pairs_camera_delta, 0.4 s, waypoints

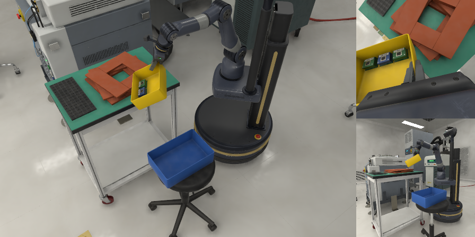R -134 -261 1576, -41 63 65, -4 -73 68, 4. Camera 1962, -1 -68 -74

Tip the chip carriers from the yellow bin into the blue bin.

position x=+75 y=+63 z=-25 rotation rx=-1.6 ry=+17.2 rz=+3.0 grip=-4
